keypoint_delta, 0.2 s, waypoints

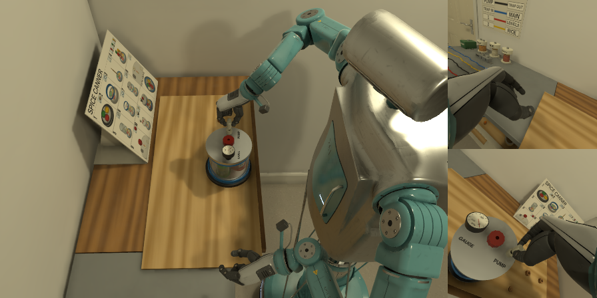R 7 992 880, 0 100 0, -100 0 8, 4, tips 15 33 124, 16 59 125, 7 45 63. L 5 1029 431, -63 57 52, 64 0 77, 20, tips 15 -23 124, 15 -71 125, 7 -43 74. Base. Camera 1180, -1 79 62, 100 1 0

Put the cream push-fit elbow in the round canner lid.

R501506500496500500505500500t501514496i502486495m500500500 L500500500503500504497500497t500500500i500500500m500500500
